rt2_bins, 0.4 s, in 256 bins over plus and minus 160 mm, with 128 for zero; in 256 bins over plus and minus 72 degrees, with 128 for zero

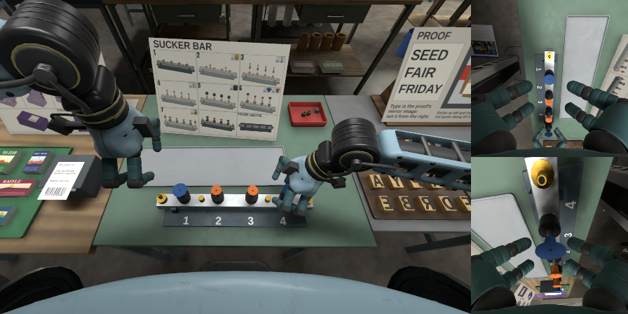R 313 -111 100, 2 37 -93, -99 11 3, 46, tips 19 -31 115, 19 31 115, -19 31 115, -19 -31 115. L 312 171 239, 0 0 -100, 100 0 0, 44, tips 19 30 114, 19 -30 114, -19 -30 114, -19 31 114. Base. Head 0 57. Camera 122 0 562, 54 0 -84, 0 -100 0

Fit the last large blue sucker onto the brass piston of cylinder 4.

0 126 128 153 126 128 128 150 128 128 128 128 128 128 128 128 128 128 128 128 128 128 128 128 128 128 156 128 128 128 128 128 128 128 128 128 128 128 128 128 128 128 128 128
